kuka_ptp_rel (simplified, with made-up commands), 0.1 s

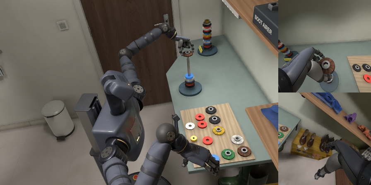R joints 112 60 -62 109 -92 106 -132, 460 -280 387, 0 0 -100, 100 0 0, 96, tips 15 -12 123, 21 106 124, 4 106 125, -13 107 122, -28 104 102. L joints 60 119 -48 82 125 -68 13, 339 648 320, 25 -42 -87, -83 -55 3, 44, tips 15 -8 124, 15 -87 125, 6 -45 62, -10 -42 56, -22 -42 51. Torso joints 606. Camera 511 -873 1256, -28 73 -62, 96 21 -18

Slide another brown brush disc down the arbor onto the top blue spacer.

R: PTP_REL {A1 -0.02, A2 -0.02, A3 -0.02, A4 -0.05, A5 -0.03, A6 -0.02, A7 -0.03}
L: PTP_REL {A1 0.52, A2 0.09, A3 -1.16, A4 0.69, A5 -0.03, A6 0.83, A7 -0.04}
L: GRIP(28.0)
